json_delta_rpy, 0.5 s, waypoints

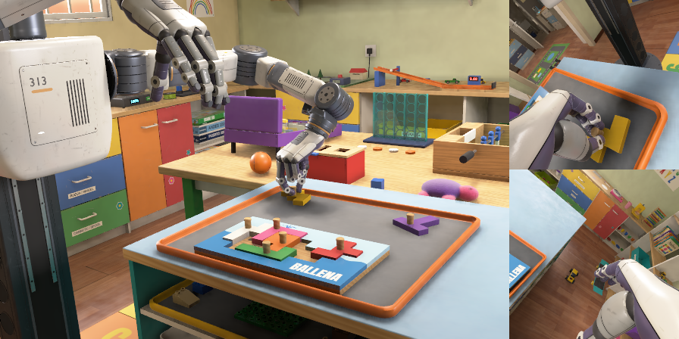R 609 -123 338, 0 0 -100, 100 0 0, 96, tips 15 -12 123, 21 106 124, 4 106 125, -13 107 122, -28 104 102. L 434 383 41, 0 0 -100, 51 86 0, 5, tips 15 -37 124, 24 -57 126, 6 -56 125, -10 -39 61, -21 -39 55. Camera 1130 -653 431, -59 76 -26, 80 60 -6

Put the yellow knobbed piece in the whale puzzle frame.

{"right": {"position": {"x": -0.1, "y": -0.1, "z": 0.1}}, "left": {"position": {"x": 17.2, "y": -22.1, "z": 47.7}, "rotation": {"roll": 0.0, "pitch": 0.0, "yaw": 14.9}, "grip": 0.00, "thumb": {"thumb_x": 0.2, "thumb_y": -6.5, "thumb_z": -1.5}, "index": {"index_x": -1.0, "index_y": 4.5, "index_z": -1.4}, "middle": {"middle_x": -0.1, "middle_y": 3.0, "middle_z": -1.1}, "ring": {"ring_x": -0.1, "ring_y": -1.1, "ring_z": -1.9}, "little": {"little_x": -0.4, "little_y": -1.9, "little_z": -2.0}}}
